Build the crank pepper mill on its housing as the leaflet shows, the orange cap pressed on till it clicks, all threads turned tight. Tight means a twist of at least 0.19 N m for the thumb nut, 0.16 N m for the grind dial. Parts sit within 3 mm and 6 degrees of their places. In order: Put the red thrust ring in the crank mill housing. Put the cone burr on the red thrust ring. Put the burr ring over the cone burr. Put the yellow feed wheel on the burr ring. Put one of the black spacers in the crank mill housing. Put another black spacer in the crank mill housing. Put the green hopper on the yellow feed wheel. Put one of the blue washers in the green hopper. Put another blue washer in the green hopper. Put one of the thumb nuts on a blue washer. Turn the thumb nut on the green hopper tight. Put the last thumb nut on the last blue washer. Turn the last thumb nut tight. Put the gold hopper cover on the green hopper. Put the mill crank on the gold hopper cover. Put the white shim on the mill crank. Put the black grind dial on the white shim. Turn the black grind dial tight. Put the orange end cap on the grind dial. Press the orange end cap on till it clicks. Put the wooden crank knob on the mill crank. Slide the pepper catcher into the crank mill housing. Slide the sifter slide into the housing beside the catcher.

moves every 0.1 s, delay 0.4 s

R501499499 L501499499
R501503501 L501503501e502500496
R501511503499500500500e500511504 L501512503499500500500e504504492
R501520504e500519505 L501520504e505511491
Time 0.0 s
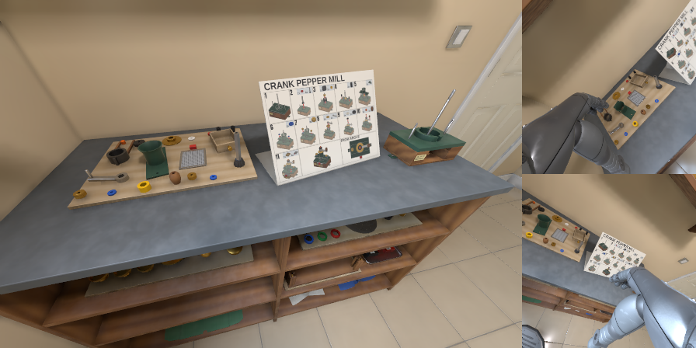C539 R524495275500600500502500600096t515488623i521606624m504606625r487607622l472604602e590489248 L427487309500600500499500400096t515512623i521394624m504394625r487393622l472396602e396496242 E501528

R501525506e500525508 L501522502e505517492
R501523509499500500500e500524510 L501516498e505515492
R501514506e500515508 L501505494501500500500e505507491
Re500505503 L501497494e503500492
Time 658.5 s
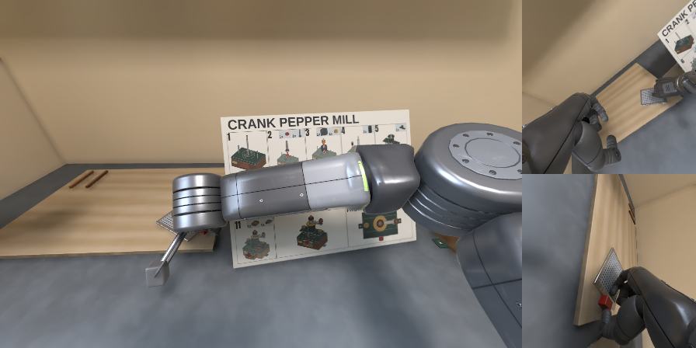C532 R469590330525587543413500550014t517527607i517568608m506543574r490540566l478539560e555531290 L422519293499600500500500400014t517473606i517432608m506456574r490460566l479461559e376524237 E500517

hold
Ri501495500
Rt500498500i501495500
Ri501495500
Rt500499499i500498499
Rt500505497i500495496m500500498r500500498l500500498
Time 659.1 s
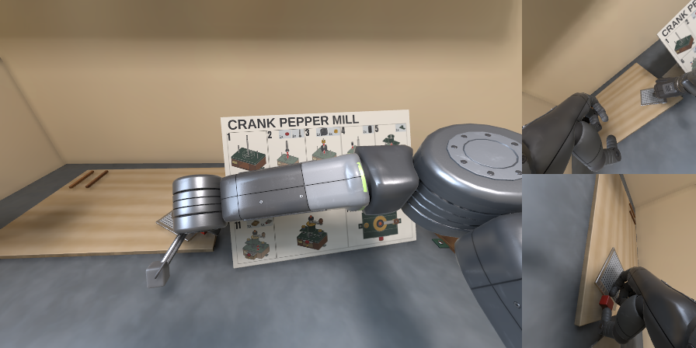C532 R469590330525587543413500550008t518530607i518564608m506543574r490540566l478539560e555532291 L422519293499600500500500400014t517473606i517432608m506456574r490460566l479461559e376524237 E500517

Rt501511495i502492494m500500497r500500497l501500497
R501495499t501511495i502490494m500500497
R501489499t501511496i502488495m500500497r500500497l501501497
R503478496t501511495i502488494m500500497r500500497
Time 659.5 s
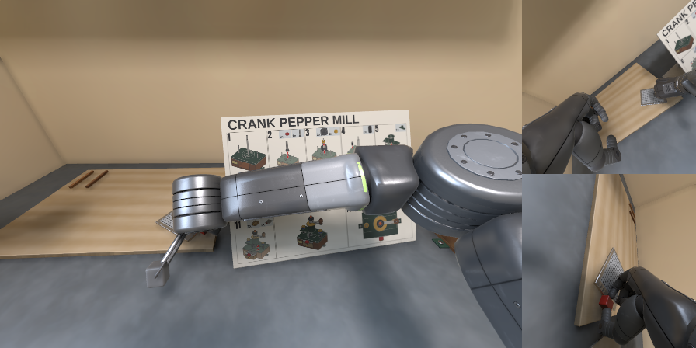C532 R469590330525587543413500550008t518529606i518560608m506543574r490540566l478539560e555532291 L422519293499600500500500400014t517473606i517432608m506456574r490460566l479461559e376524237 E500517

R507466491t501511495m500500497l501500498
R511454485m500500497r500500497l500500498
R515447481
R517445478i501487492m500500497r500501497l500500498e517470483
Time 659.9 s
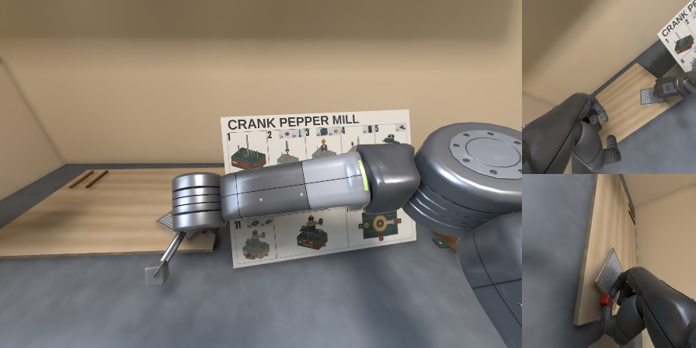C532 R469589330525587543413500550005t518531606i518560608m506543571r490540563l479539557e555531290 L422519293499600500500500400014t517473606i517432608m506456574r490460566l479461559e376524237 E500517

R518444478
R518443477m500500497r500501498l500501498
R517444477
R517445478
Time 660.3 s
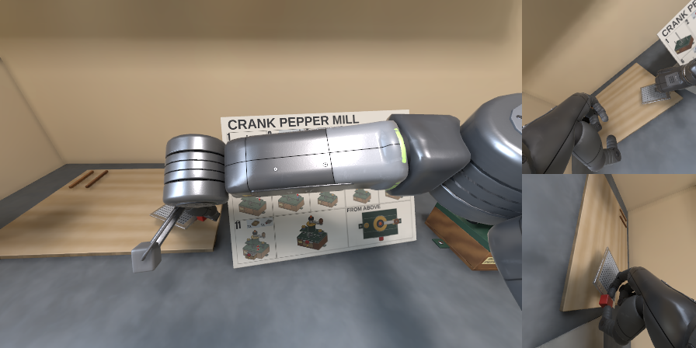C532 R472573325525586543413500550005t518532606i520560608m506544567r490540559l479540554e560523286 L422519293499600500500500400014t517473606i517432608m506456574r490460566l479461559e376524237 E500517

R517446479m500501499r499501499l500501499
R516451480
R513461484
R508474489m500501500r500502499
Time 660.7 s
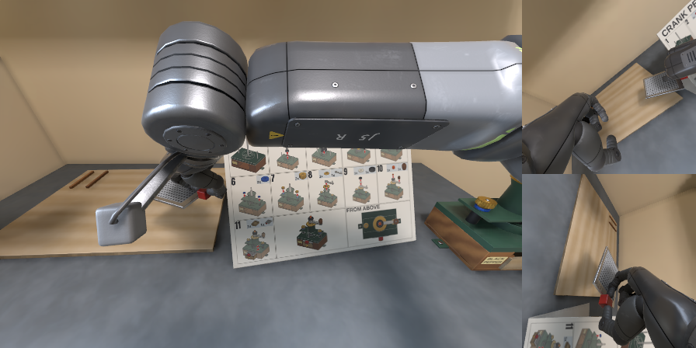C532 R479549315525586543413500550004t518532606i521560608m506544564r490541557l478541552e568510278 L422519293499600500500500400014t517473606i517432608m506456574r490460566l479461559e376524237 E500517

R504488495500500500500
hold
hold
hold
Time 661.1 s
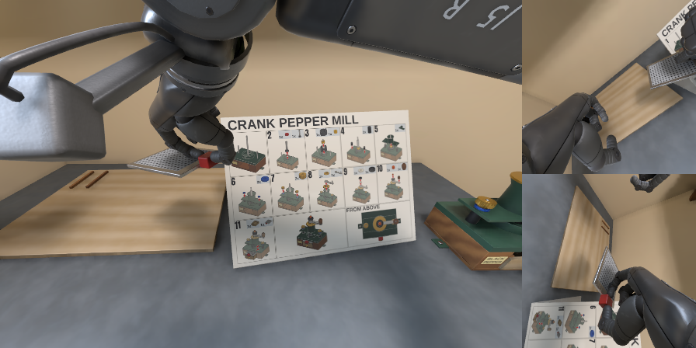C532 R485531309525587543413500550005t518532606i521560608m506545563r490542556l478542551e571505272 L422519293499600500500500400014t517473606i517432608m506456574r490460566l479461559e376524237 E500517

hold
hold
hold
Rt502510495
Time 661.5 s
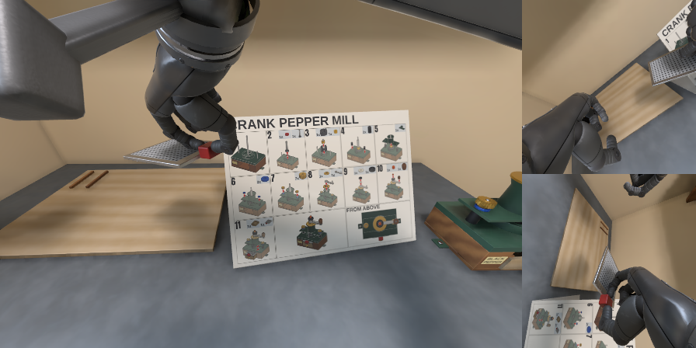C532 R485530308525587543413500550005t518532606i521560608m506545563r490543556l478542551e571504272 L422519293499600500500500400014t517473606i517432608m506456574r490460566l479461559e376524237 E500517

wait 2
B500499497
B501497489
B502495476
R503499499 B502492462
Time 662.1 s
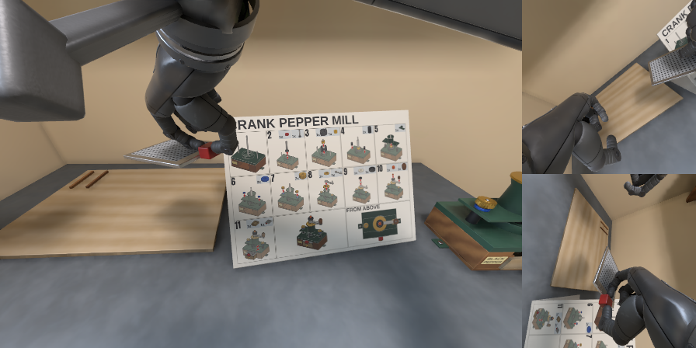C532 R485530308525587543413500550005t518532606i521560608m506545563r490543556l478542551e571504272 L422519293499600500500500400014t517473606i517432608m506456574r490460566l479461559e376524237 E500517

R503500500 B503488450
B504486440
L502498498500500500500 B504484432
L501498499 B504483426
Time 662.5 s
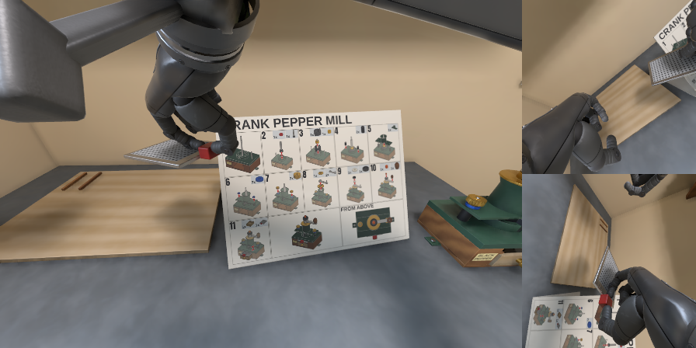C532 R485530308525586543413500550005t518532606i521560608m506545563r490543556l478542551e573505271 L422519293500600501500501400014t517473606i517432608m506456574r490460566l479461559e378524240 E500517

L500498498 B504481421
Rt503510495i499487492 B505481419
B504481418
B504482422
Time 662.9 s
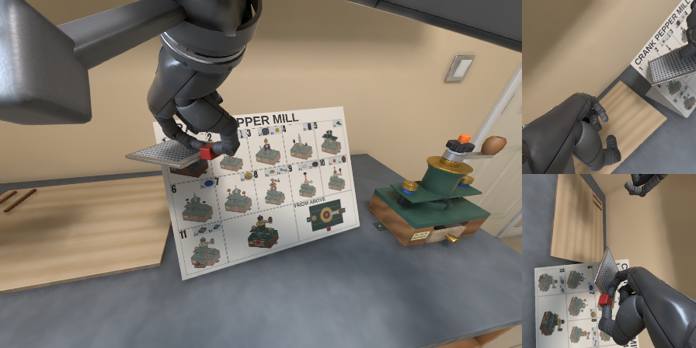C532 R486530308525587543413500550005t518532606i521560608m506545563r490543556l478542551e574505270 L422519293500600500500500400014t517473606i517432608m506456574r490460566l479461559e378524241 E500517

B504483425
B504485433
B504486441
B503489451
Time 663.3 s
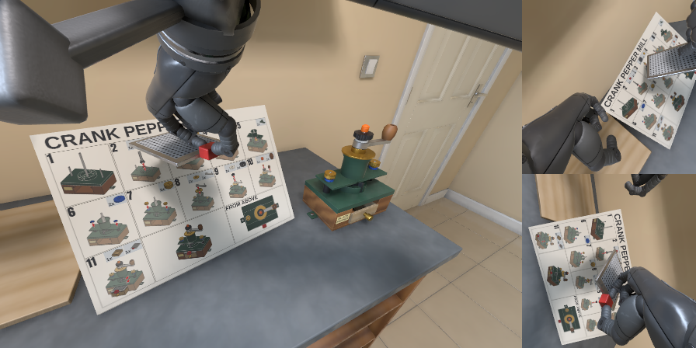C532 R485530308525587543413500550006t520532607i518560608m506545563r490543556l478542551e571505272 L422519293500600500500500400014t517473606i517432608m506456574r490460566l479461559e376524237 E500517

B502492463
B501495476
Rt499511494 B501497489
hold
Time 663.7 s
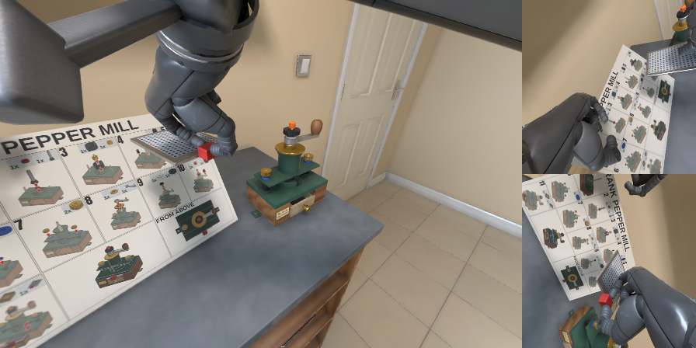C532 R485530308525587543413500550006t521532607i518560608m506545563r490543556l478542551e571504272 L422519293500600500500500400014t517473606i517432608m506456574r490460566l479461559e376524237 E500517

hold
hold
hold
hold
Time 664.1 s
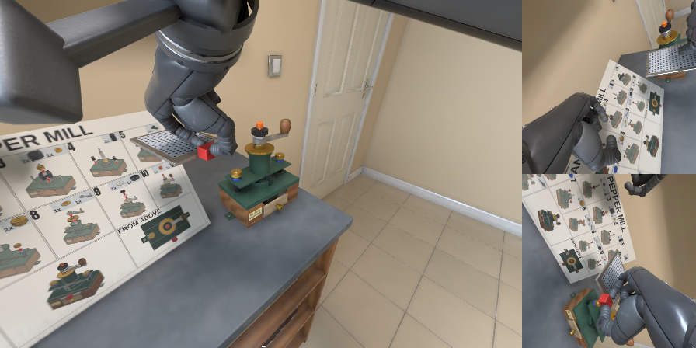C532 R485530308525587543413500550006t521532607i518560608m506545563r490543556l478542551e570504272 L422519293499600500500500400014t517473606i517432608m506456574r490460566l479461559e376524237 E500517

R511507502500501500500
R521517505500503500500
R533528510500505500500 L501499499
R540533512500506500500
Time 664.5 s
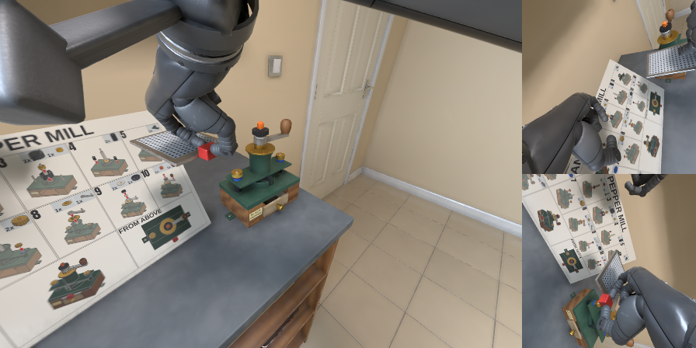C532 R485530308525587543413500550006t520532607i518560608m506545563r490543556l478542551e571505272 L422519293500600500500500400014t517473606i517432608m506456574r490460566l479461559e376524237 E500517

R544537513500506499500
R544537513500506499500
R544538513500506499500
R544538513500506500500e535523496
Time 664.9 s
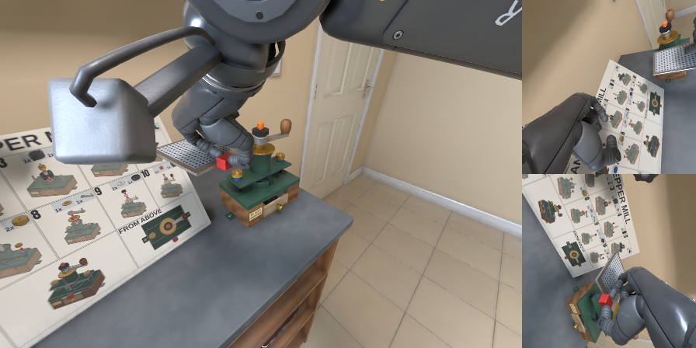C532 R494538311527587542416500554006t520532607i518560608m506545563r490543556l478542551e581510274 L422519293500600500500500400014t517473606i517432608m506456574r490460566l479461559e376524237 E500517

R544538513500507500500e534523494
R544538513500507499500t499511494e533524493
R543537513499506499500e530526493
R540535513500505499500e528524491
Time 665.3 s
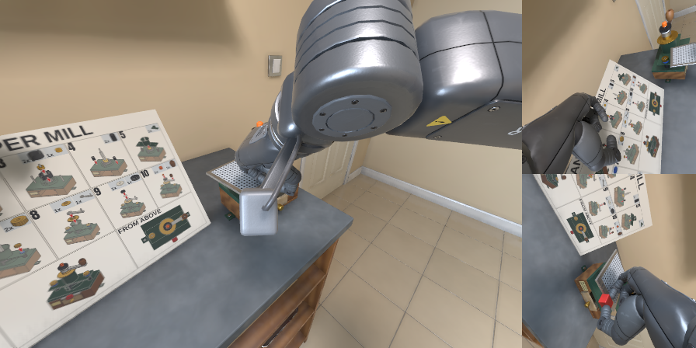C532 R511553316532586540420501560006t520532607i518560608m506545563r490543556l478542551e595519273 L422519293500600500500500400014t517473606i517432608m506456574r490460566l479461559e376524237 E500517

R530532509500504500500
R518526504500503500500
R507514501
R502505500
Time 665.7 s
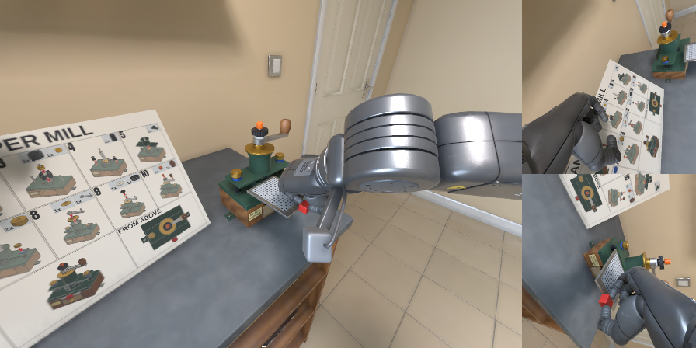C532 R526567321535586536425502566006t520532607i518560608m506545563r490543556l478542551e605526271 L422519293500600500500500400014t517473606i517432608m506456574r490460566l479461559e376525237 E500517

hold
hold
Rt498511494
hold
